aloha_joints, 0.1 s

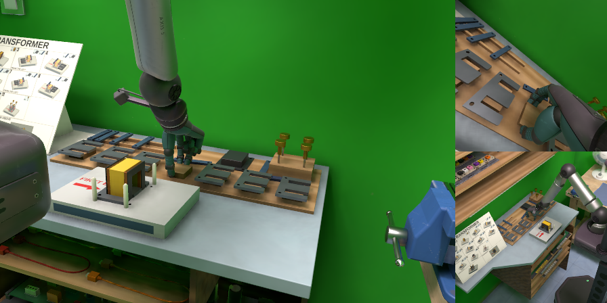R joints 8 57 9 99 12 -13 -20, 615 8 26, 1 0 -100, 100 3 1, 47, tips 15 16 124, 23 78 126, 6 79 126, -10 42 56, -22 41 51. Torso joints 826. Base. Camera -103 -341 361, 89 29 -34, 33 -94 6
[0.146, 1.001, 0.153, 1.722, 0.206, -0.233, -0.347, 0.49, 0.015, 0.016, 0.124, 0.023, 0.078, 0.126, 0.006, 0.079, 0.126, -0.010, 0.042, 0.056, -0.022, 0.041, 0.051, 0.826, 0.000, 0.000, 0.000]

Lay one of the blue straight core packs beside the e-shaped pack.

[0.158, 0.986, 0.163, 1.768, 0.198, -0.256, -0.345, 0.33, 0.016, 0.031, 0.122, 0.023, 0.067, 0.124, 0.006, 0.067, 0.123, -0.011, 0.043, 0.056, -0.021, 0.041, 0.051, 0.826, 0.000, 0.000, 0.000]
